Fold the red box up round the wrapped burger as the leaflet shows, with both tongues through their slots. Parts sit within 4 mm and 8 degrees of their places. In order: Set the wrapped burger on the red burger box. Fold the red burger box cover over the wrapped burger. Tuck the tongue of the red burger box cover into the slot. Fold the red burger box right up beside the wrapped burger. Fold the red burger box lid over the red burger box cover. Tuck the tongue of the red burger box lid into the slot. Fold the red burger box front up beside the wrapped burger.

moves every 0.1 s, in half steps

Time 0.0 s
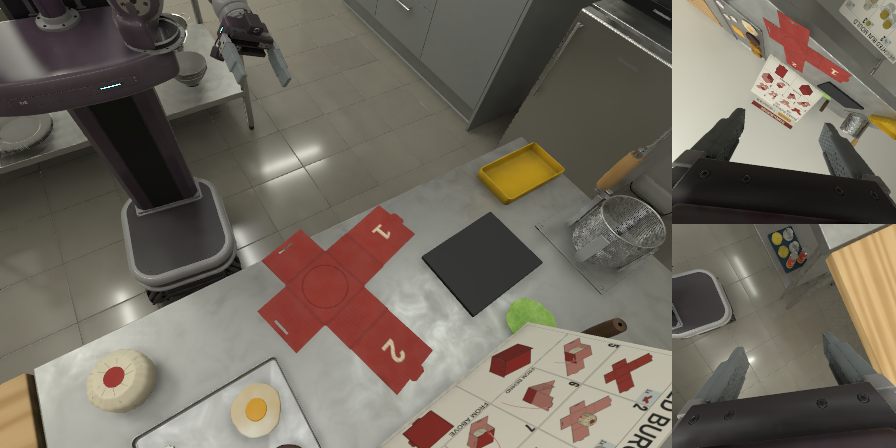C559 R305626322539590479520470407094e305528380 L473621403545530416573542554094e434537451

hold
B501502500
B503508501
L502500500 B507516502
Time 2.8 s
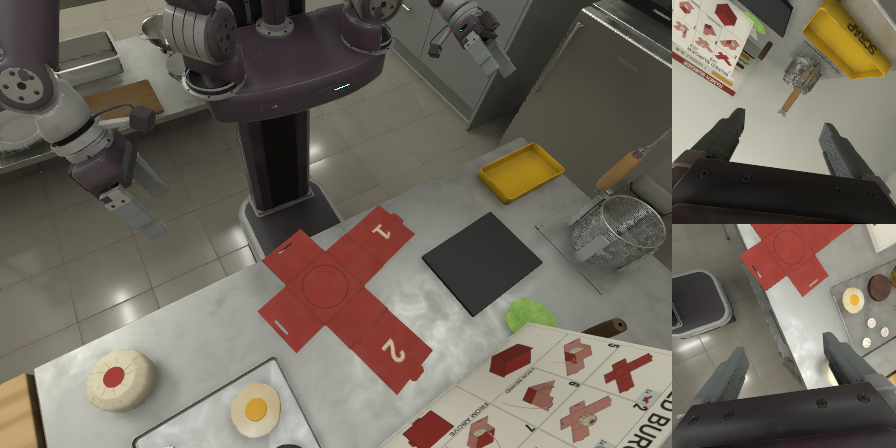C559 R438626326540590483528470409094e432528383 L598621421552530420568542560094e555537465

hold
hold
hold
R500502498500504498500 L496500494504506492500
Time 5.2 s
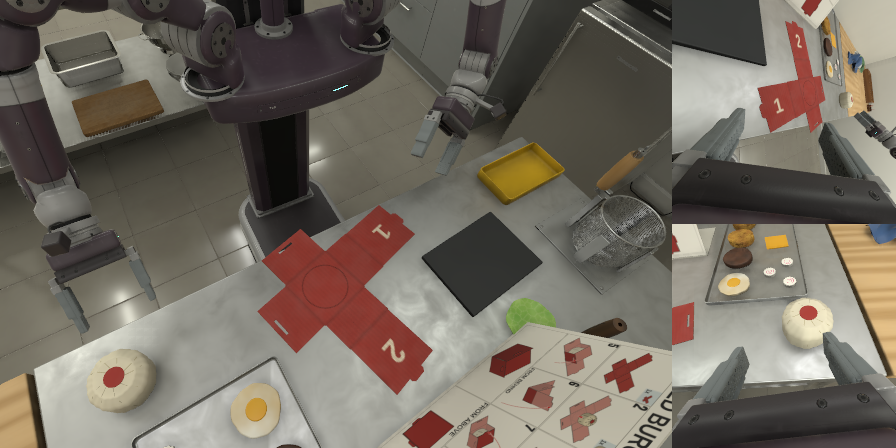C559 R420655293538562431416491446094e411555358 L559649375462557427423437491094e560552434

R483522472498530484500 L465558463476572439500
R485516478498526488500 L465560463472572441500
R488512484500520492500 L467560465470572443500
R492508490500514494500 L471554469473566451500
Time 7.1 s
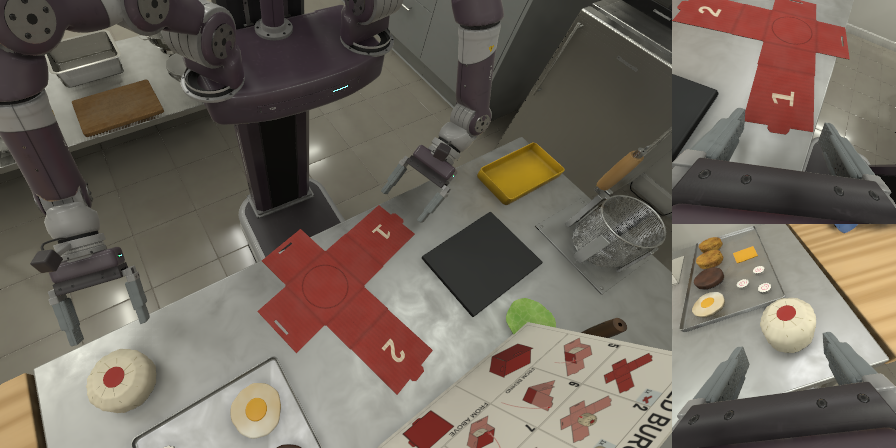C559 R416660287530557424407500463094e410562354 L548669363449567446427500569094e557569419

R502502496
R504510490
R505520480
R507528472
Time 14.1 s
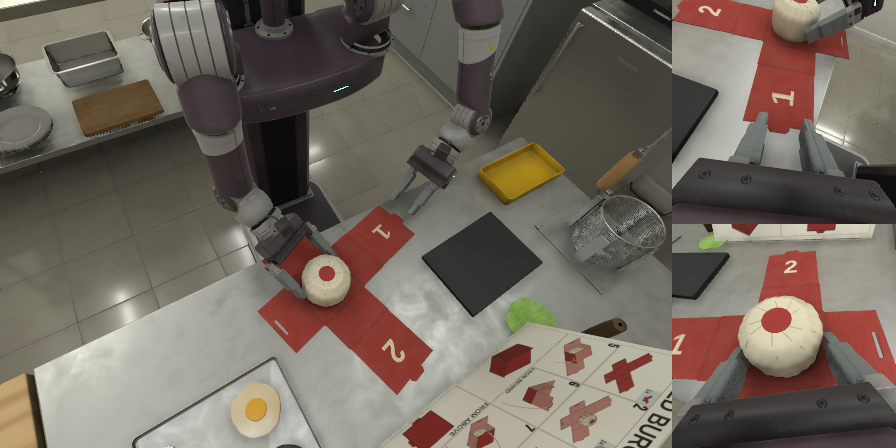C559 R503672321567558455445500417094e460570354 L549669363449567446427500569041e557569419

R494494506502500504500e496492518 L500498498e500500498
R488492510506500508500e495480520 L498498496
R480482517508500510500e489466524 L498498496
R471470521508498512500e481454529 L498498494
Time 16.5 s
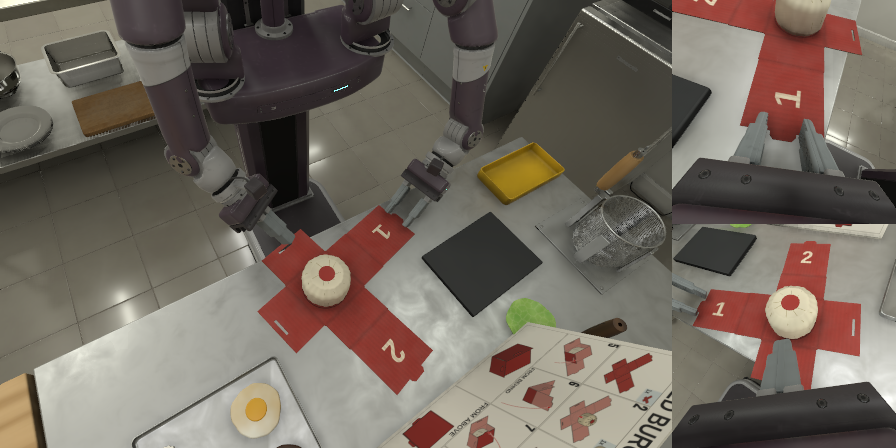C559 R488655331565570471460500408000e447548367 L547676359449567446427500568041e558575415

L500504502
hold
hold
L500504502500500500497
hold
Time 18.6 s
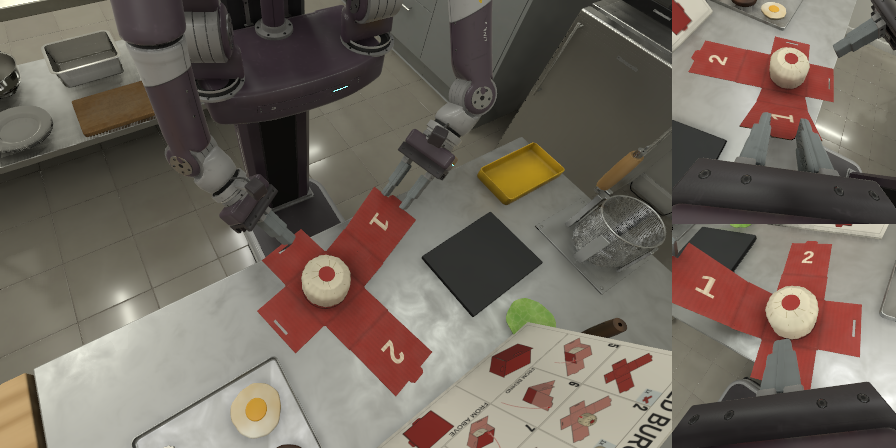C559 R488655331565570471460500408000e447548367 L537643348452570448426500568034e545553420

L442436439504502498500
L436448436504502496500
L432462430504500496500
L430474426502500498500
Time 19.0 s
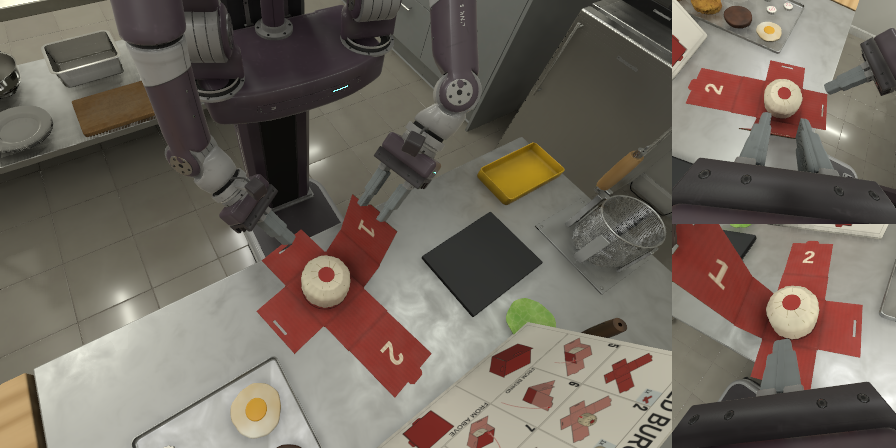C559 R488655331565570471460500408000e447548367 L523633333453573451427499568034e537548416

L430488424502500498500
L430502424502500496500
L430518426502500496497
L432532430502500498500
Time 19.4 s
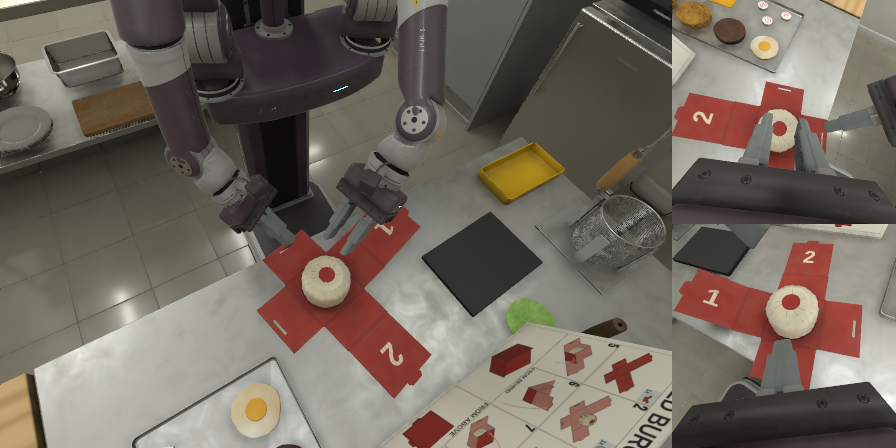C559 R488655331565570471460500408000e447548367 L507635317455576453427499568030e530553404

L438544438500500498497
L465534463500500498500
L490512490498498500497
hold
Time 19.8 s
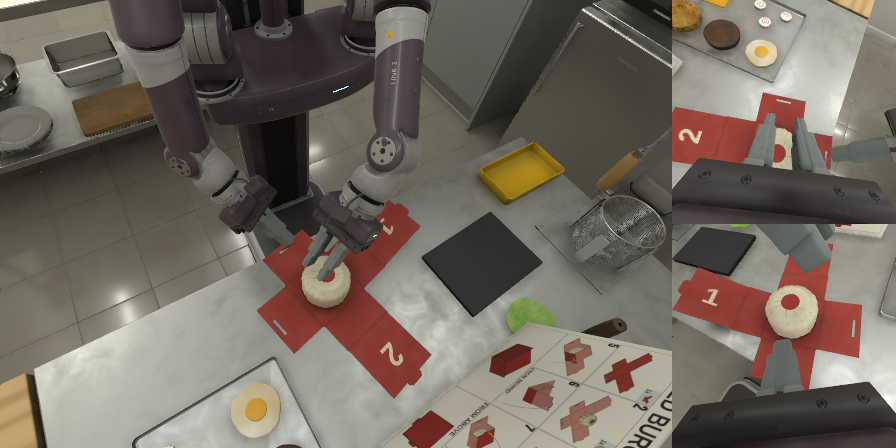C559 R488655331565570471460500408000e447548367 L501641310456577453427499568024e526560396

L502496504498500500497
L502500502
L502500502500500500497
hold
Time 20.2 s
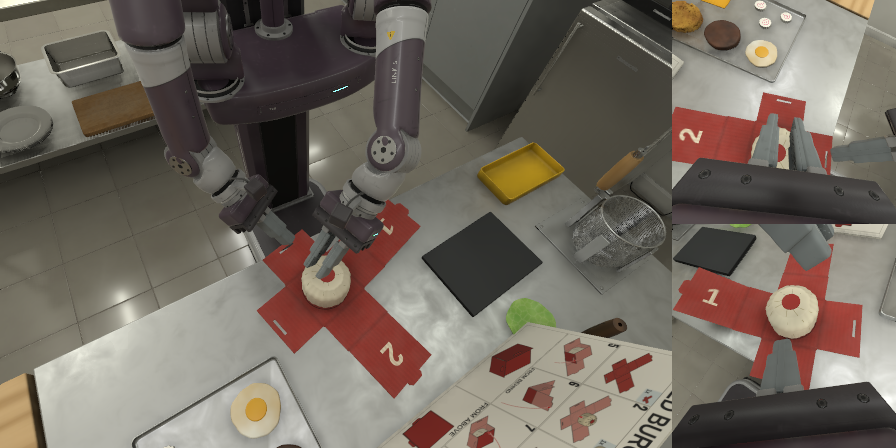C559 R488655331565570471460500408000e447548367 L501641310456577453427500568018e526560396

L500498504500500500497
L500498504
L500498502500500500497
hold
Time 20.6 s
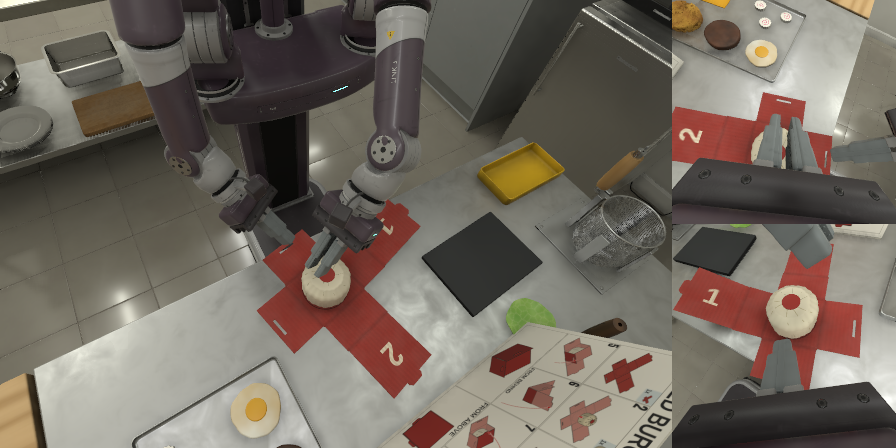C559 R488655331565570471460500408000e447548367 L501641310456577453427499568012e526560396

L500498502500500500497
hold
L502498504498500500497
hold
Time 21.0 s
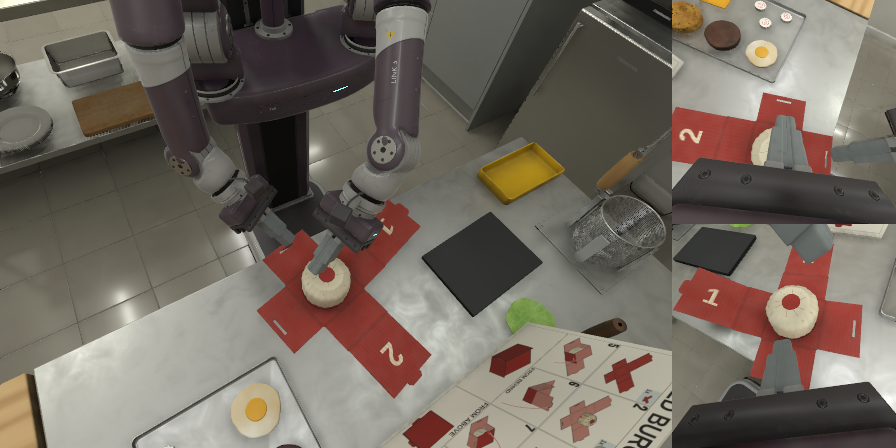C559 R488655331566570471460500408000e447548367 L501641310456577453427500568000e526560396

L506498508500500500540
L512500516500500500540
L525502527498500502540
L541504543496502504511
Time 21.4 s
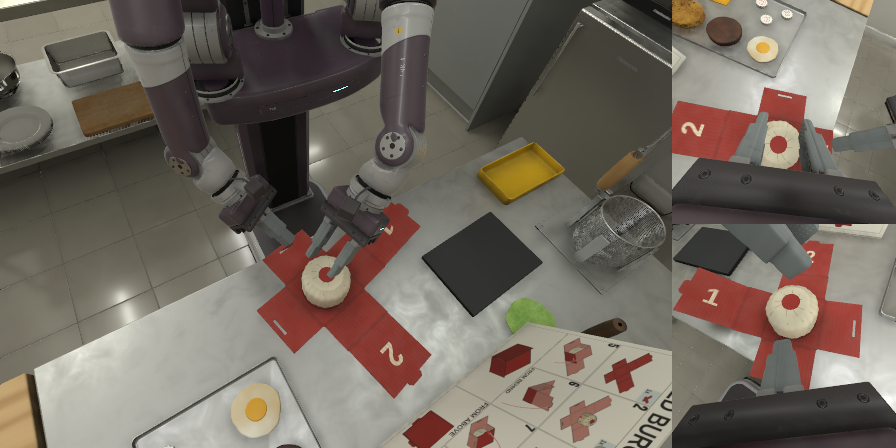C559 R488655331566570471460500408000e447548367 L505642314455576452427500568043e527559398

L556508559496502504500
L566510570496502504500
L574510578496502504500
L578512580496502504500
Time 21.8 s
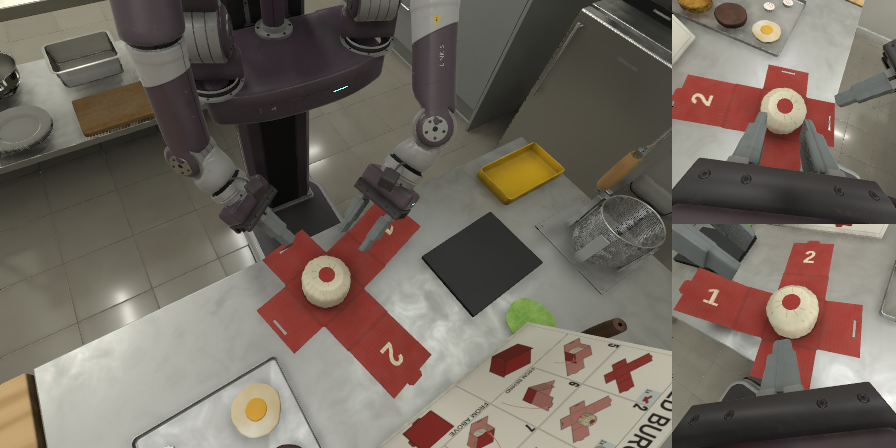C559 R488655331566570471460500408000e447548367 L519644329453573450428500569043e535556407

L578514580496502504500
L576514580496502504500
L576518580496502504500
L574522578496502504500
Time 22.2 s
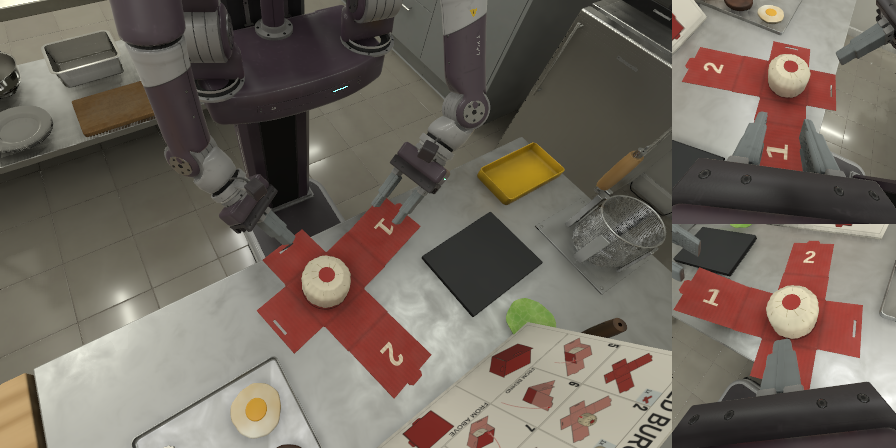C559 R488655331566570471460500408000e447548367 L536648345450570448428501570043e544555416

L568526572496502504500
L556526561498502504500
L541524547500500504500
L529518531500500502500
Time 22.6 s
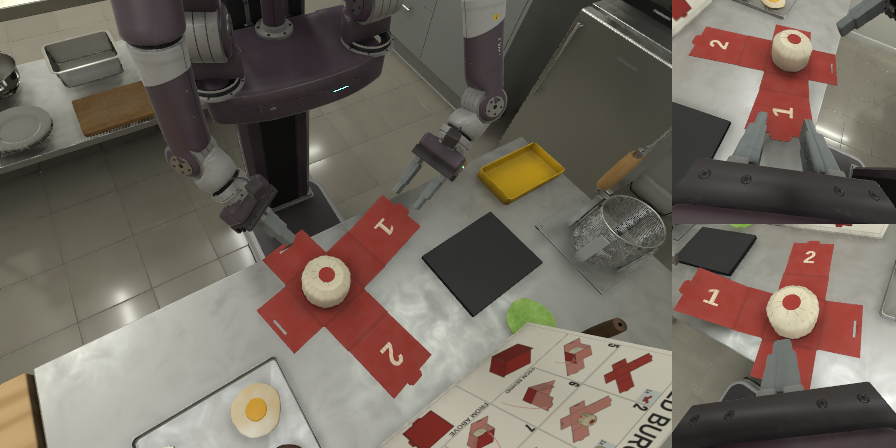C559 R488655331565570471460500408000e447548367 L547653357448567447429500570043e552558420

L517510520
L506504510500500500500
hold
hold
hold
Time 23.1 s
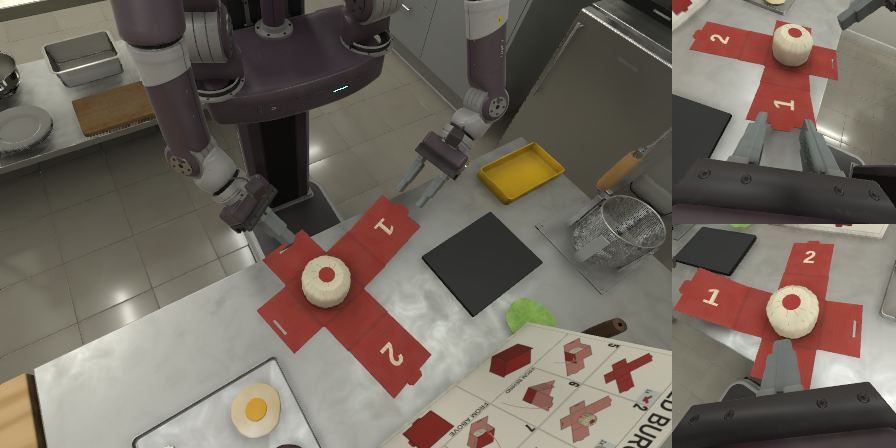C559 R488655331565570471460500408000e447548367 L549654358448567447429500570043e554559421

hold
hold
L498498500
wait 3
L496504500
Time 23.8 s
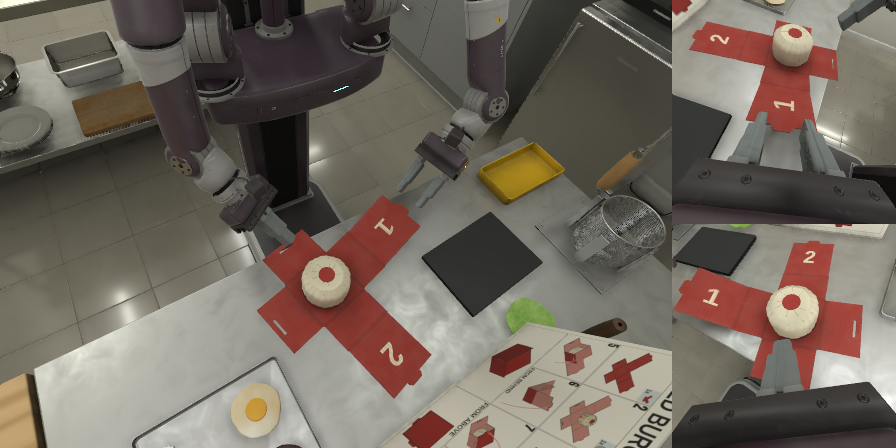C559 R488655331565570471460500408000e447548367 L548654358448567447429500570043e554559421

L494510496
L490520492
L488524488
L490522490
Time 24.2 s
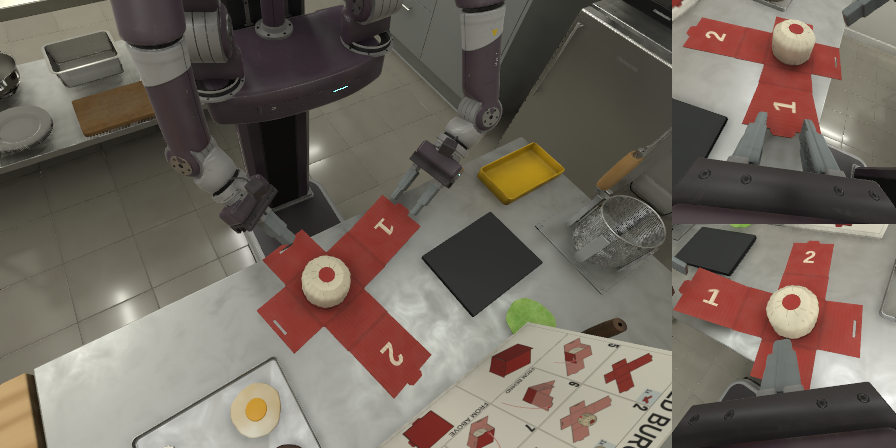C559 R488655331565570471460500408000e447548367 L546659356448567447429500570043e554562418

L492516494
L494510498
L496504500
L498500500
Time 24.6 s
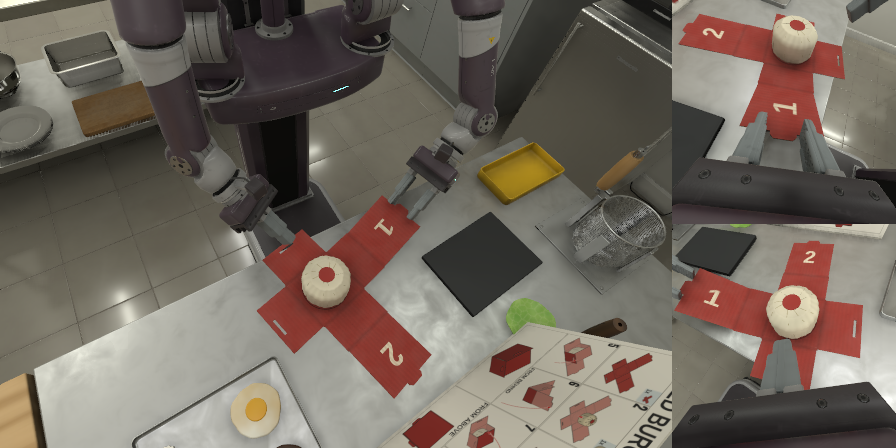C559 R488655331565570471460500408000e447548367 L545661355448567447429500570043e554565417

hold
hold
hold
L498498502500500500497
hold
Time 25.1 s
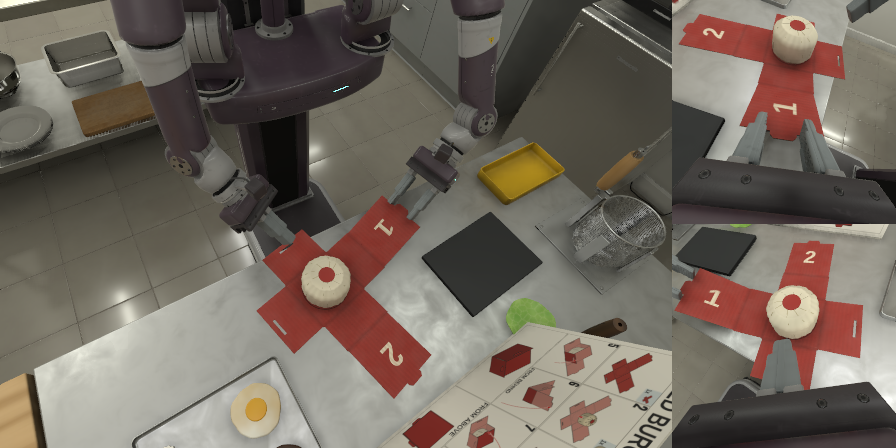C559 R488655331565570471460500408000e447548367 L545661355448567447429500570040e554564417

L498498502500502500497
hold
L500498500498500500497
hold
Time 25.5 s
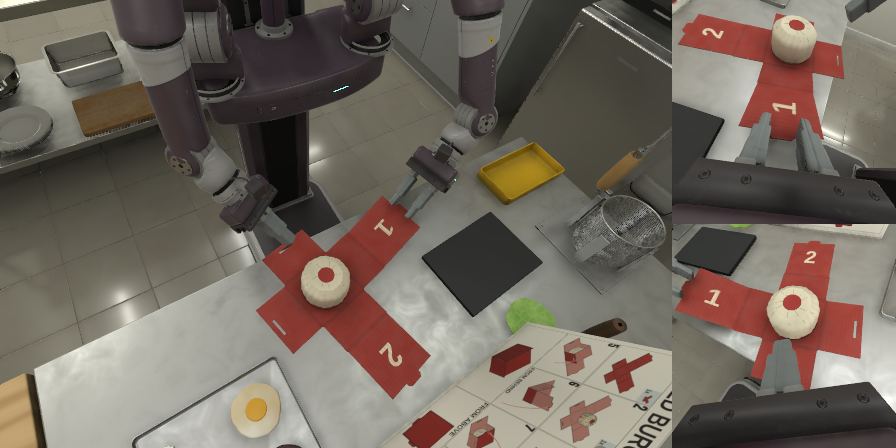C559 R488655331565570471460500408000e447548367 L545661355448567447429500571034e554565417

L500498502500500500497
hold
hold
hold
L498492500
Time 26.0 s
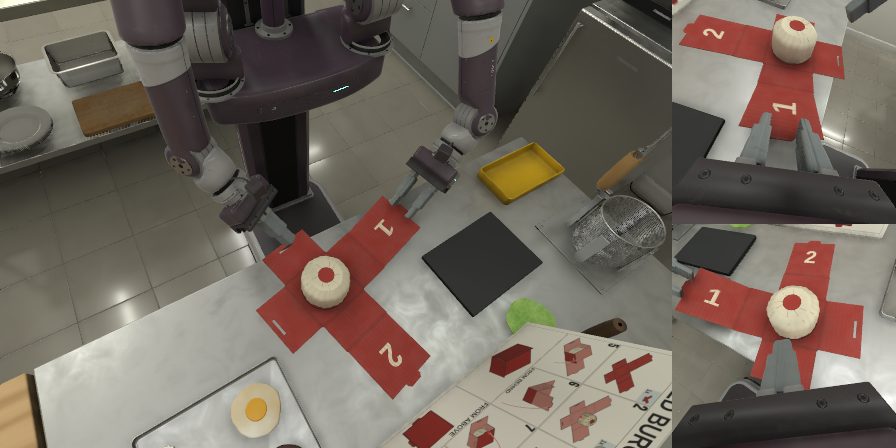C559 R488655331565570471460500408000e447548367 L545661355448567447429500571033e554565417

L494480496
L488464490502500498500
L478448483
L467432469502500498500
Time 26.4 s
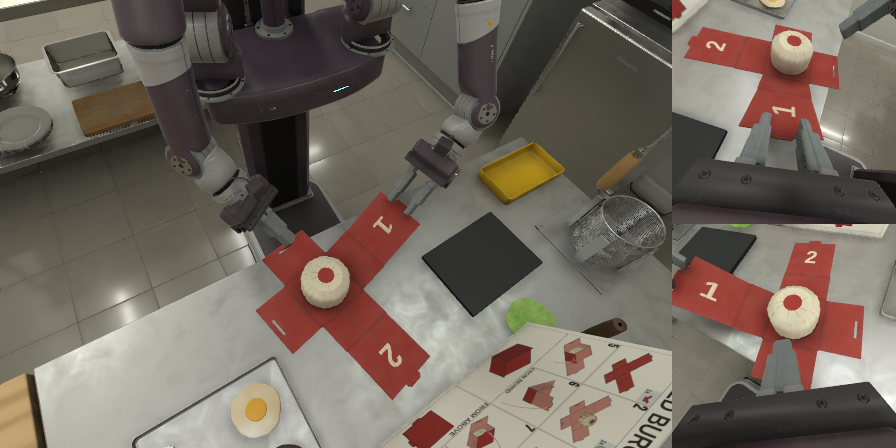C559 R488655331565570471460500408000e447548367 L542652352449568448429500570034e551559418

L455424457504500496500
L443424445504500496500
L434434438504500496500
L430448432504500496500
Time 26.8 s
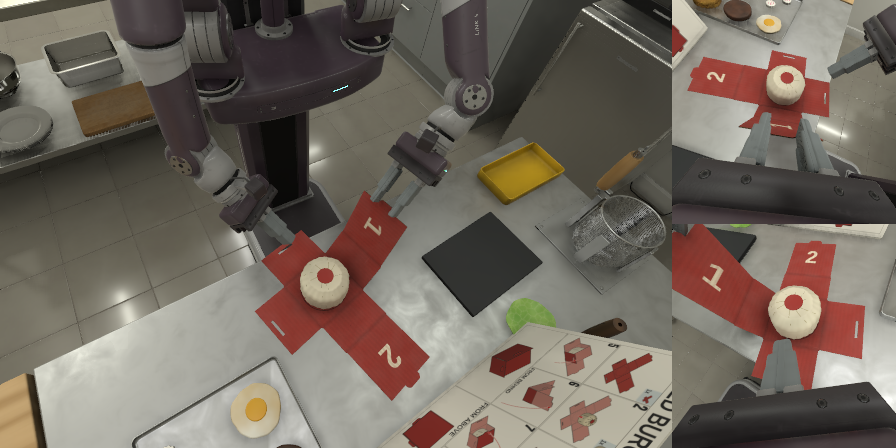C559 R488655331565570471460500408000e447548367 L529637339451572450429500570034e541550417

L426462426504500496496
L424478424504502498508
L422494422502502498500
L422512422502500496500
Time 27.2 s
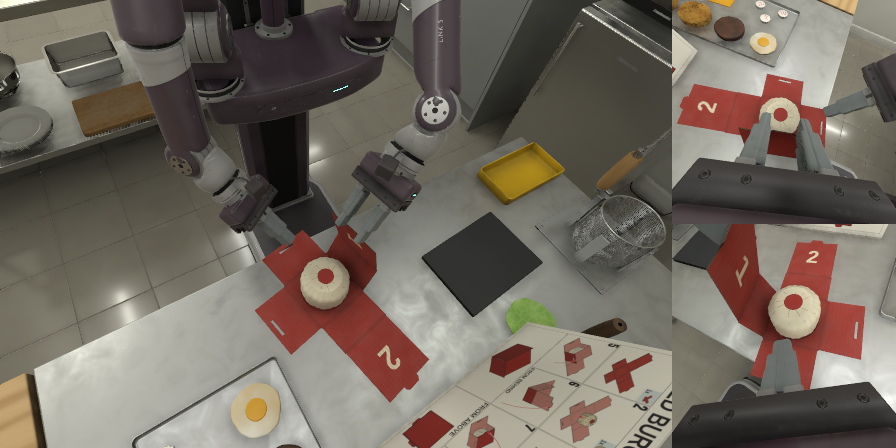C559 R488655331565570471460500408000e447548367 L512634322453575453429500571034e533551408

L424528426502498496500
L430546430502498496500
L438562436502500496500
L451570449
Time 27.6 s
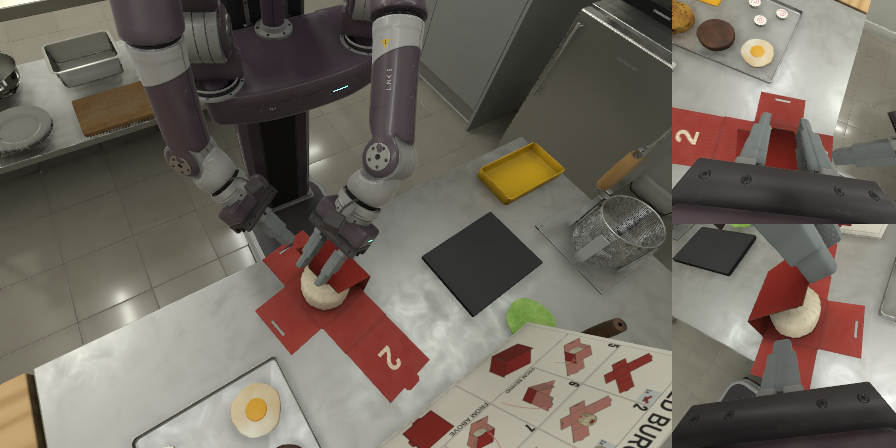C559 R488655331565570471460500408000e447548367 L497645307456578456429500571034e525562394

L467570467500500498500
L484560482
L496548494500498498500
L502530500
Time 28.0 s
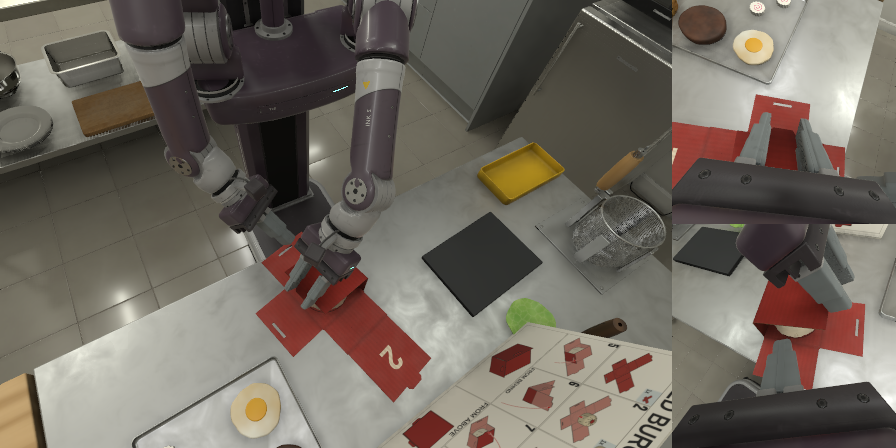C559 R488655331565570471460500408000e447548367 L494656303457579456429500570034e522573388

L502514504500500500500
L502502504
hold
hold
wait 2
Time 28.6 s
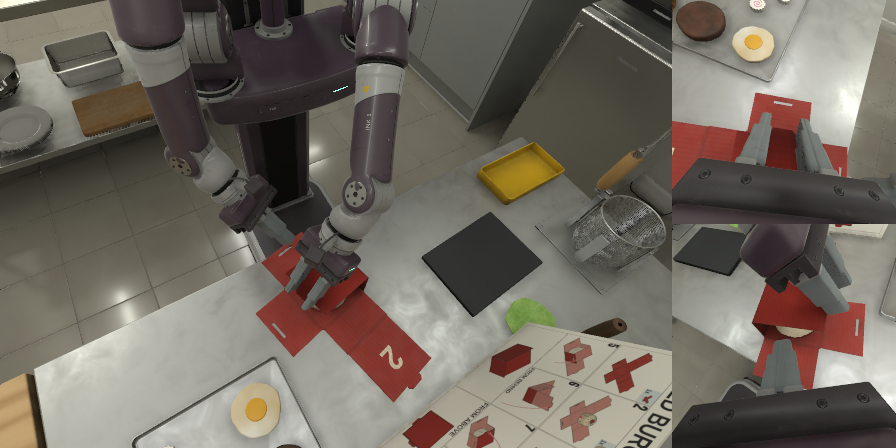C559 R488655331565570471460500408000e447548367 L494657303457579456429500570033e522574387

L504498504
hold
hold
hold
R508500494498500496500 L496502496
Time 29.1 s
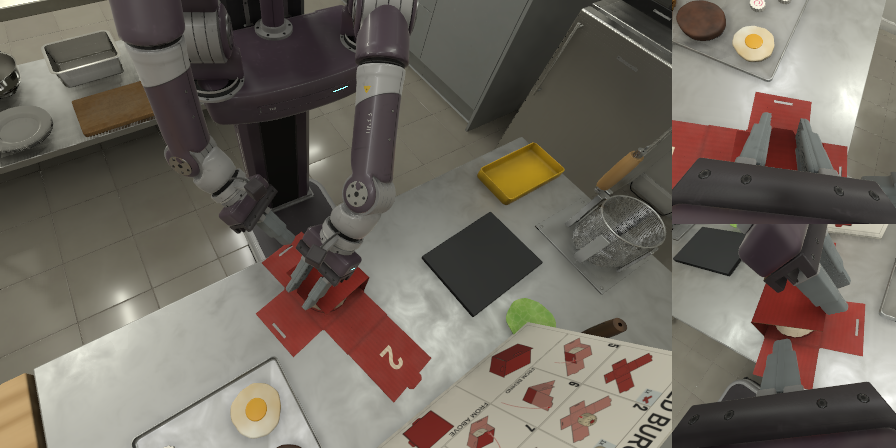C559 R488655331566570471460500408000e447548367 L494657303457579456429500570033e522574387

R518500486496502492500 L492506490
R529504475494504486500 L492508492
R535504467492504482500 L498508498
R533506469492504484500 L500506504
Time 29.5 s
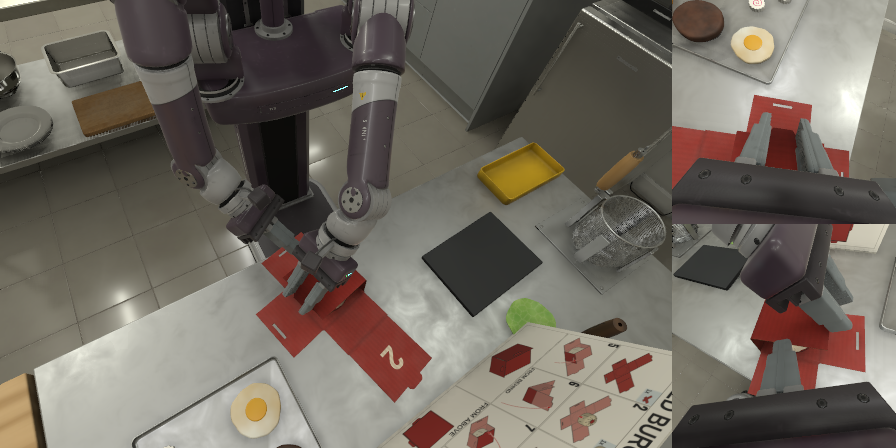C559 R493656326571562467458500409000e449553363 L493659302457579456429500570034e521577386

R525508477494502490500 L502504504
R516508488496500494500
R508510496
R504508500
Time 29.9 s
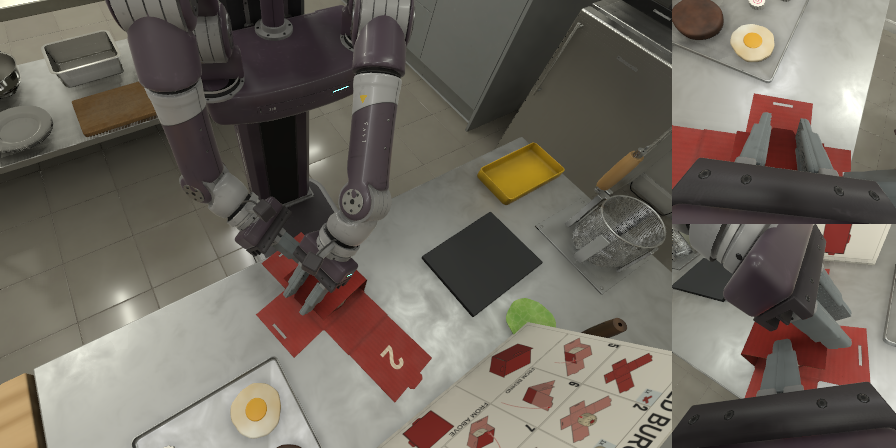C559 R497659322574558465458500409000e451558359 L493660302457579456429500570033e521577386

R502506502
hold
hold
hold
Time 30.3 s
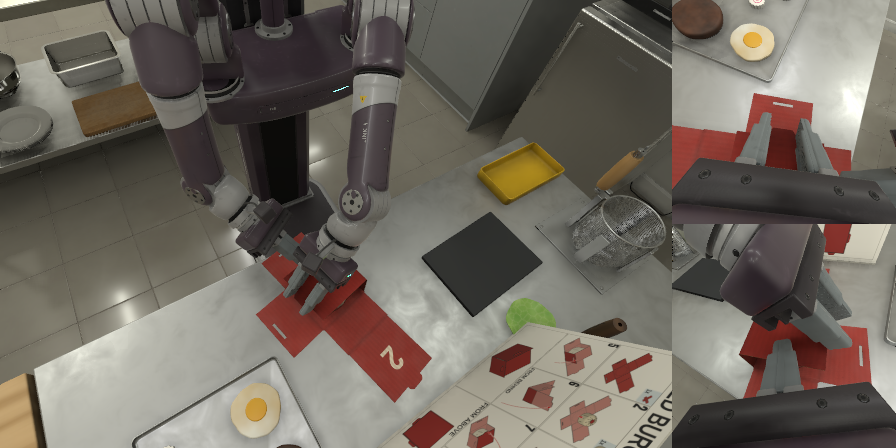C559 R497659322574557465457500410000e451559359 L493660302457579456429500570033e521577386

L500496502500500500510
L500496502500500500506
hold
hold
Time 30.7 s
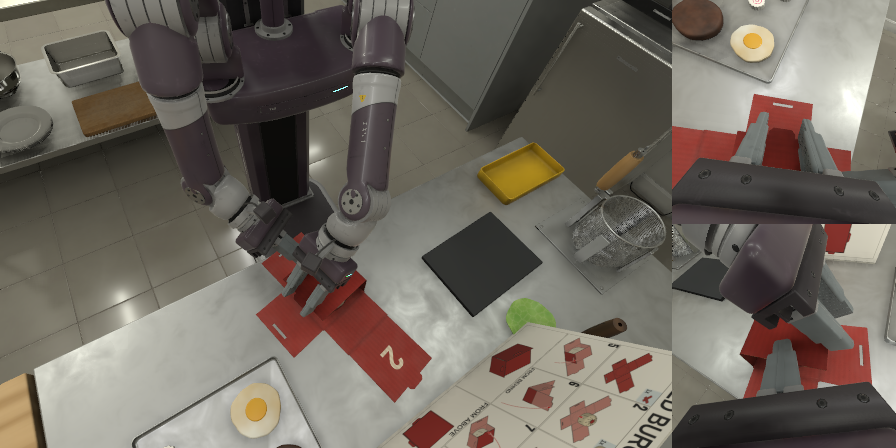C559 R497660322574558465457500410000e451559359 L493660302457579456429500570039e521577386

L504492502
R500498502 L506480500498498502500
L518476504494498506500
L538484515490500510500
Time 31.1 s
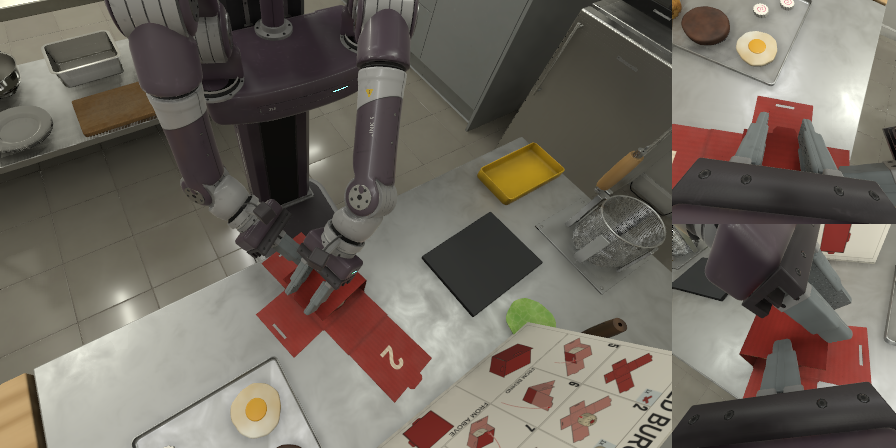C559 R497660322574558465457500409000e451559359 L495657302455576453428500570039e523575387

L551494523486500514500
L549502529484500516500
L537510527484500514500
L518514518488500510500
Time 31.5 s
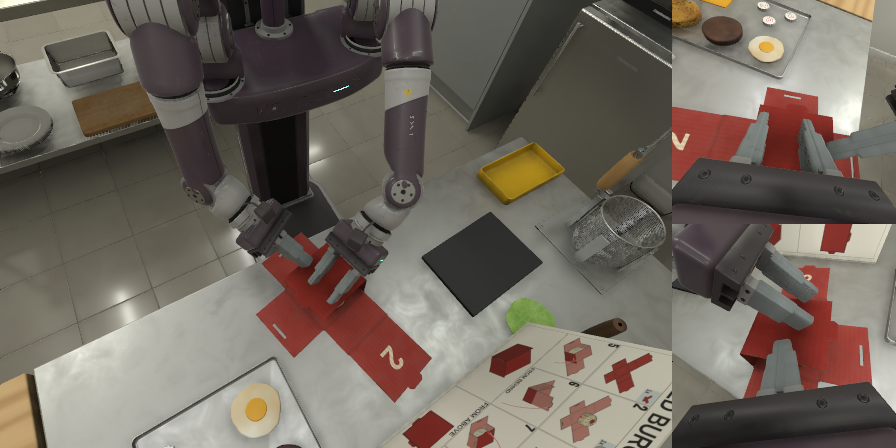C559 R497660322574558465458500409000e451559359 L505658307448566446428500570039e530576392

R498494502 L506512508494500506500
R496486504
R486482492500502500500 L500500502
R473480475500506502500
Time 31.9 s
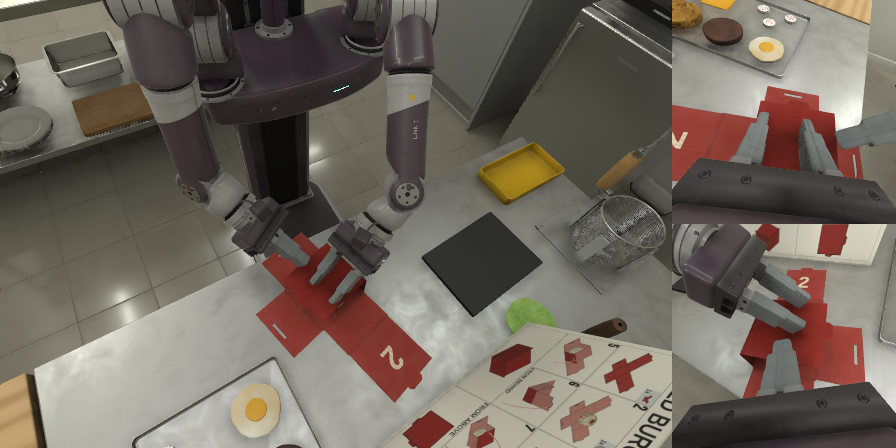C559 R495657320573558465456500410000e450557360 L505659307447564445428500570039e531578393

R459486445502510502500
R448494417502514504500
R448512405500514506500
R458528413496510506500
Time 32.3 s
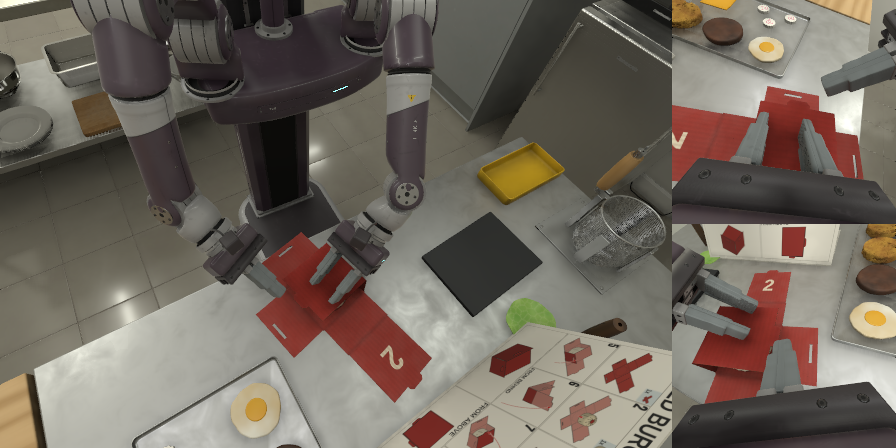C559 R484658303569560459449499414000e444558356 L505659307447564445428500570039e531578393

R476544427492504506500
R492560442488496508500
R503564456488492508500
R505554470490494506500
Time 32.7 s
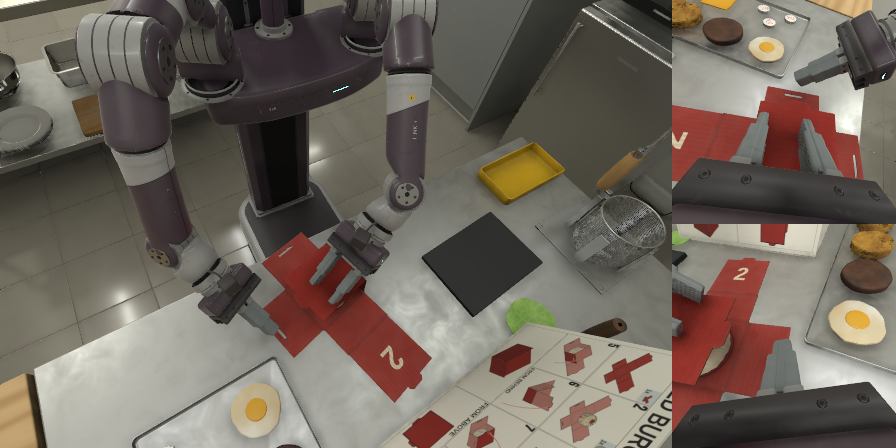C559 R483670291567561457452491413000e443571347 L505659307447564445428500570039e531578393

R504538482494498504500
R502520494
R500510500498500500500
R500506502
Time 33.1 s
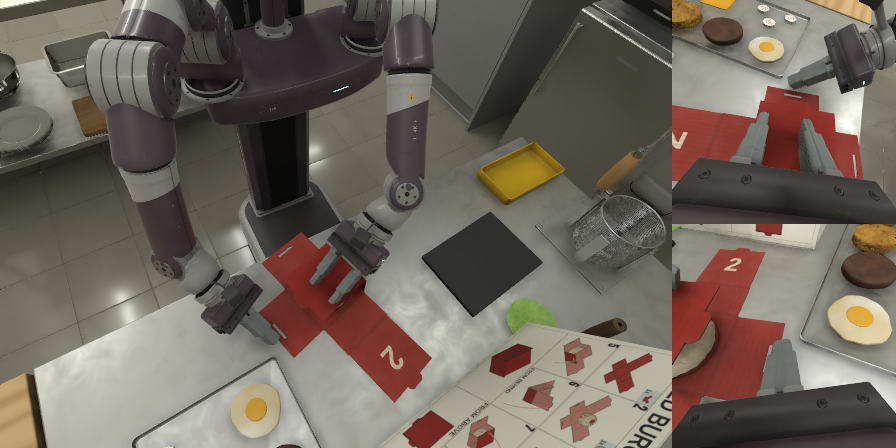C559 R483675289567561457453489412000e443577344 L505659307447564445428500570039e531578393

R500504502
R502504502
hold
hold
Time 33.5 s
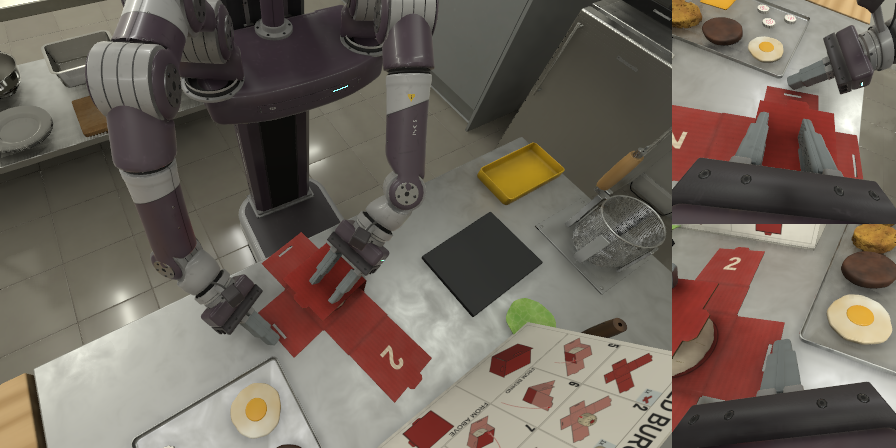C559 R483675289567560456453489412000e443578344 L505659307447564445428500570039e531578393

hold
hold
L500500504
L502500504
L502500504
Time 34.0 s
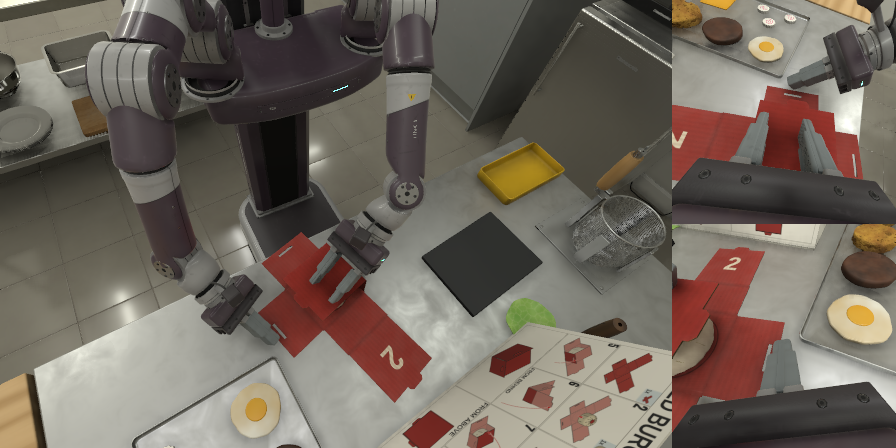C559 R483675289567560456453489412000e443578344 L505659308447564445428500570039e531578393

L504500506
hold
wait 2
L500498502
L500494502
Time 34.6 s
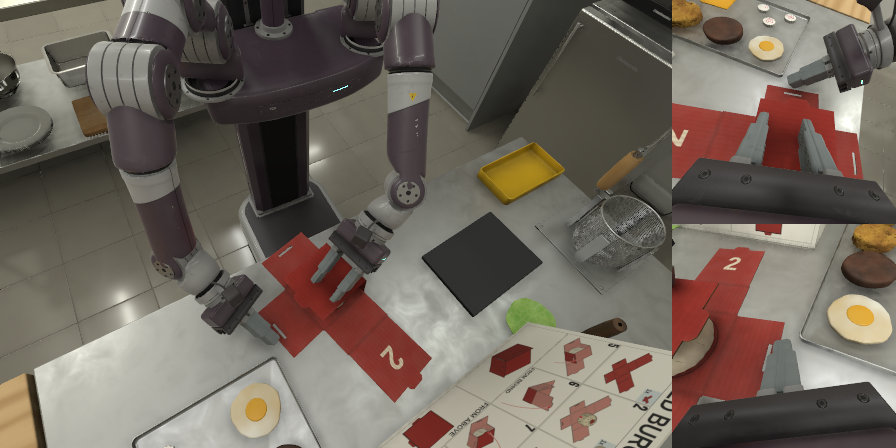C559 R483675289567560457453489412000e443578344 L505659308447564445428500570039e532578393

hold
L502494502
L504496504
L504498506
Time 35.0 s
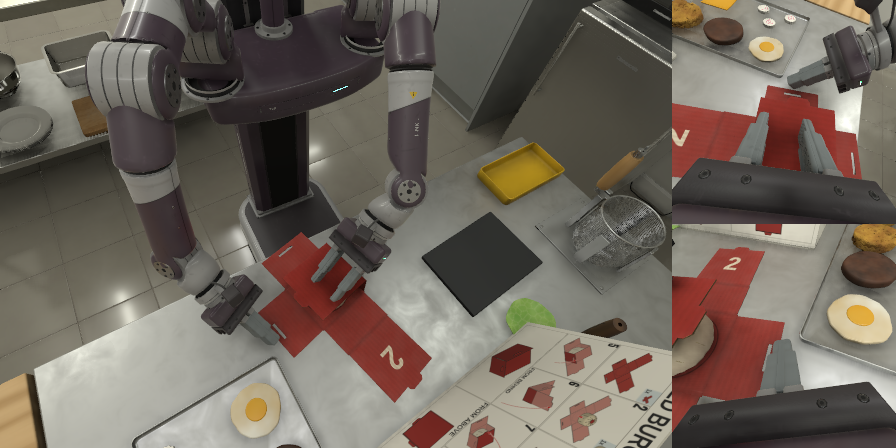C559 R483675289567560457453489412000e443578344 L506659308447564445428500570039e532577393

L502504504
L500506502
hold
hold
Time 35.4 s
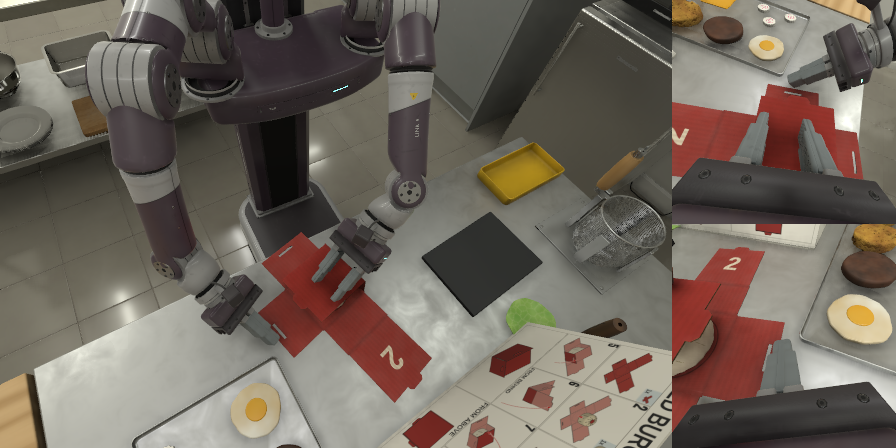C559 R483675289567560457453489412000e443578344 L506659308447564445428500570039e532578393

R502494504
R504484506
R512466512502502500500
R521454519506504498500
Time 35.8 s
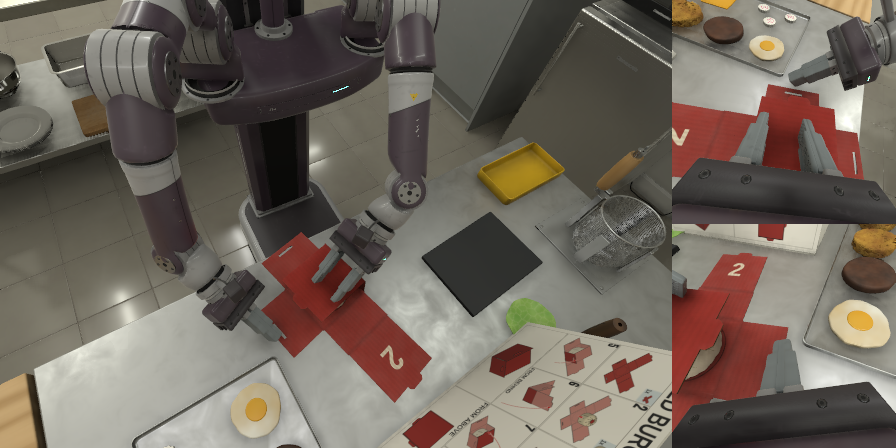C559 R484671290566561457452490413000e444575345 L506659308447564445428500570039e532578393

R531448531510508494500
R537450539512510492500
R535462537510508494500
R531476529506506496500
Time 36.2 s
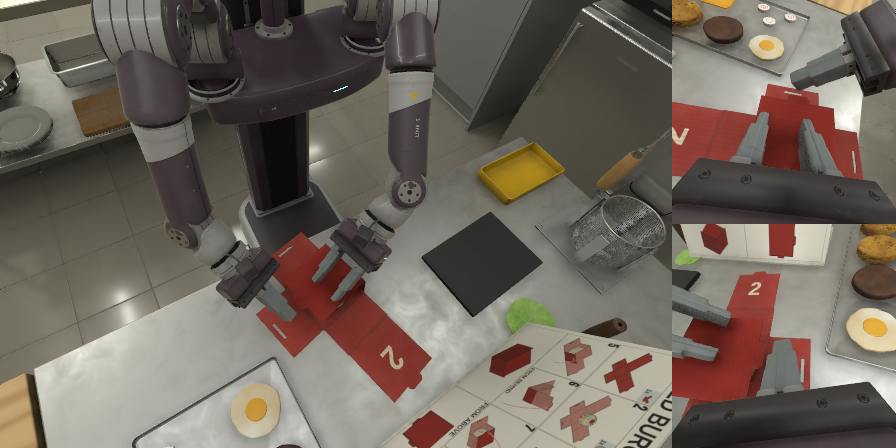C559 R491662297566561457446499416000e448565351 L506659308447564445428500570039e532578393

R523488521 L500498502
R512494514 L500494502
R508498510
R506498510
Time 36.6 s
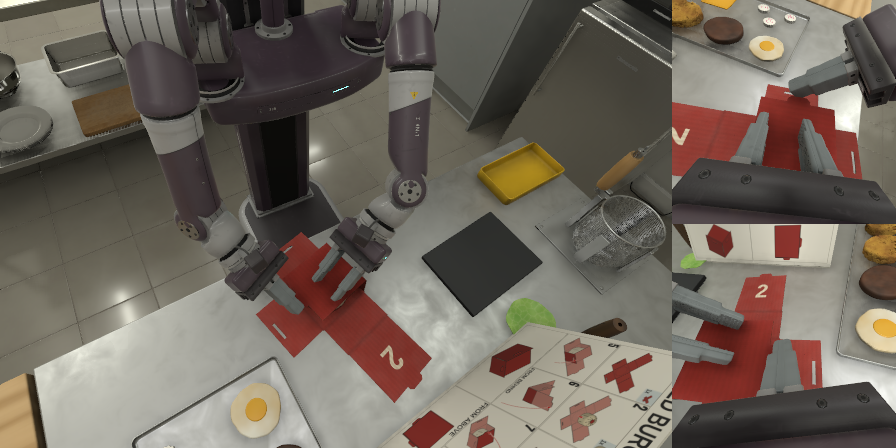C559 R494661300566561456445499416000e451563353 L506659308447564445428500570039e532577394

R506498510
R506498508
L502502504
L502506504
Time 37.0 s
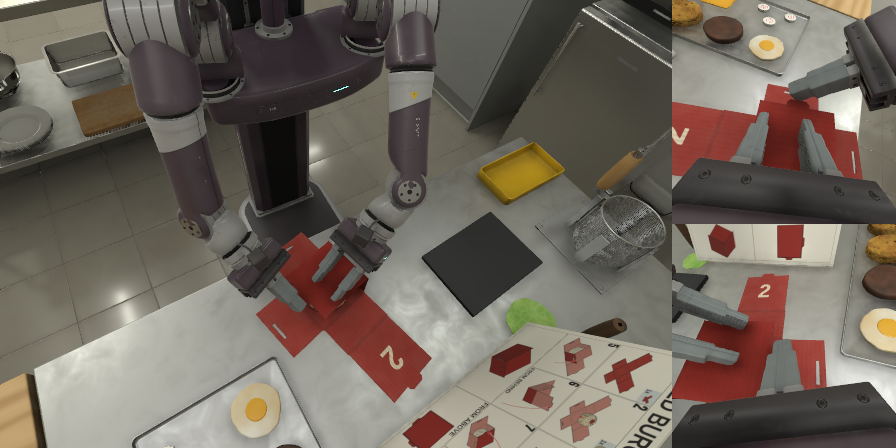C559 R495661301566561457445500416000e451563354 L506659309447564445428500570039e532577393

L500504502
hold
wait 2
R500498502 L500498504
R498498500 L500494504
